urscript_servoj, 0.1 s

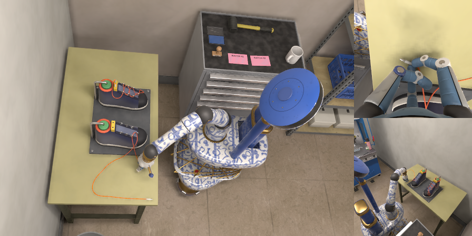R joints -33 32 2 87 -6 58 47, 503 283 2, 8 -2 -100, 98 -17 8, 14, tips 0 28 100, 8 1 134, -8 1 134. Torso joints 350. Base. Camera 627 930 1962, -14 -44 -89, -99 -2 17
servoj([-0.5685, 0.5617, 0.0409, 1.5114, -0.0975, 1.0128, 0.8273])
rq_move(230)
set_thumb([0.000, 0.028, 0.100])
set_index([0.008, 0.001, 0.134])
set_middle([-0.008, 0.001, 0.134])
set_torso([0.350])
set_base([0.000, 0.000, 0.0000])

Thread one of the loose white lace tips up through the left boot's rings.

servoj([-0.5685, 0.5600, 0.0411, 1.5092, -0.0973, 1.0170, 0.8270])
rq_move(255)
set_index([-0.003, -0.001, 0.128])
set_middle([0.004, 0.000, 0.127])
set_base([0.000, 0.000, -0.0005])
